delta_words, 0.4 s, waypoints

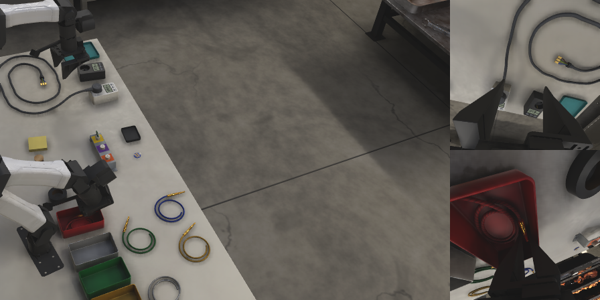R -259 1467 1130, 20 91 35, -42 -24 87, 15. L -446 1358 1682, 1 100 0, -55 1 83, 75. Camera 2286, 8 71 70, 99 -12 0

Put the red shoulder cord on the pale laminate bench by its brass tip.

R right 1 down 1 close 15
